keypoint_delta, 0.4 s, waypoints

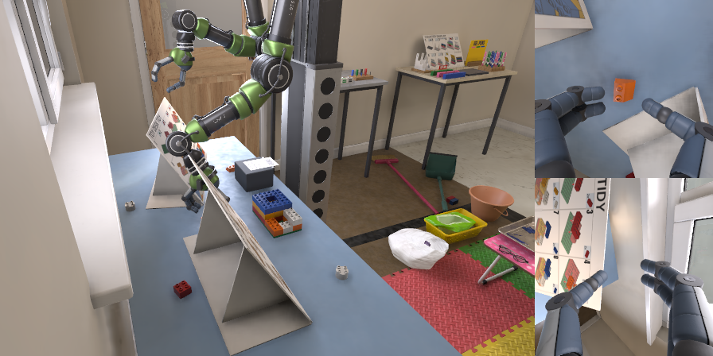R -384 318 1332, -60 70 -38, -65 -70 -28, 46, tips 0 -32 146, 12 31 147, -12 32 147. L -185 625 940, 0 100 0, 97 0 -23, 45, tips 0 31 129, 12 -31 130, -12 -31 131. Base. Camera 660, 0 47 88, 100 -1 0

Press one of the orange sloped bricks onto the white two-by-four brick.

R500500500t500500500i500500500m500500500 L502534501493499502506499499t500497499i500502500m500503499 B500500500
